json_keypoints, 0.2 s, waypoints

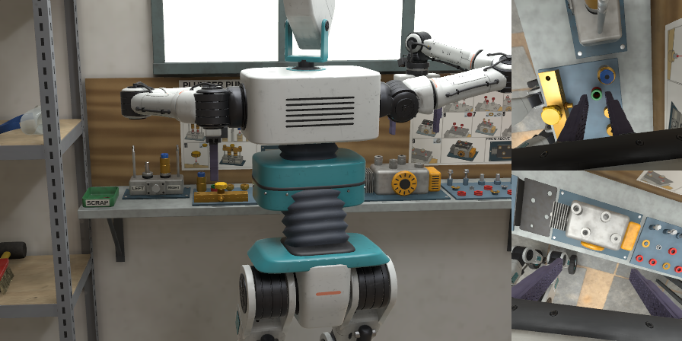R 311 -401 221, 0 0 -100, 0 -100 0, 128. L 490 186 64, 0 0 -100, 99 -13 0, 33. Base. Camera -1679 457 631, 95 -18 -25, -19 -98 -1
{"right": {"points": [311.3, -401.5, 341.0, 311.3, -327.5, 221.0, 311.3, -475.5, 221.0]}, "left": {"points": [490.7, 185.7, 184.1, 516.4, 182.3, 64.0, 464.2, 189.2, 64.2]}, "base": [0.0, 0.0, 0.000]}

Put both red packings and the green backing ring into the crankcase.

{"left": {"points": [490.6, 185.7, 157.6, 516.3, 182.2, 37.5, 464.1, 189.1, 37.7]}, "base": [-0.1, 0.0, 0.000]}
